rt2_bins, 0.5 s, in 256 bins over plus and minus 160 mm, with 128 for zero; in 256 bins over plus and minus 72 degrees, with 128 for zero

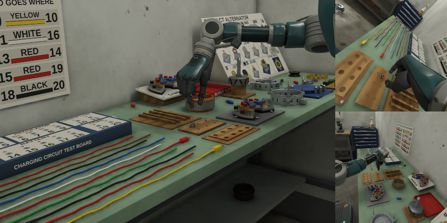R 547 -89 75, -1 0 -100, 0 100 0, 12, tips 15 28 124, 15 66 125, 7 43 74, -10 40 66, -22 39 60. Base. Camera -178 815 368, 66 -71 -27, -74 -67 -4

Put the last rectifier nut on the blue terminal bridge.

0 130 139 101 128 128 135 226 128 128 128 128 128 128 128 128 128 128 128 128 128 128 128 128 128 128
